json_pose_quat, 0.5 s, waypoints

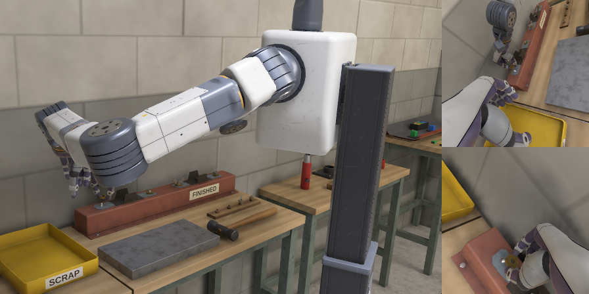R 661 -16 109, -1 0 -100, 100 2 -1, 10, tips 15 29 124, 15 63 125, 7 45 63, -10 43 56, -22 42 50. L 541 235 237, 0 0 -100, -39 92 0, 64, tips 15 -8 124, 21 -86 126, 4 -86 126, -13 -86 122, -28 -88 109. Base. Camera -238 1145 669, 38 -89 -26, -91 -41 5
{"right": {"position": [0.661, -0.016, 0.109], "rotation": [0.002, -0.700, -0.714, 0.003], "gripper": 0.010, "thumb": [0.015, 0.029, 0.124], "index": [0.015, 0.063, 0.125], "middle": [0.007, 0.045, 0.063], "ring": [-0.010, 0.043, 0.056], "little": [-0.022, 0.042, 0.050]}, "left": {"position": [0.541, 0.235, 0.237], "rotation": [0.000, -0.198, 0.980, 0.001], "gripper": 0.064, "thumb": [0.015, -0.008, 0.124], "index": [0.021, -0.086, 0.126], "middle": [0.004, -0.086, 0.126], "ring": [-0.013, -0.086, 0.122], "little": [-0.028, -0.088, 0.109]}, "base": [0.000, 0.000, 0.000]}

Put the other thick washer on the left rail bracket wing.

{"right": {"position": [0.666, -0.011, 0.100], "rotation": [0.000, -0.700, -0.714, 0.000], "gripper": 0.000, "thumb": [0.016, 0.040, 0.121], "index": [0.017, 0.053, 0.122]}, "left": {"position": [0.541, 0.235, 0.238], "index": [0.021, -0.087, 0.125], "little": [-0.027, -0.088, 0.109]}}
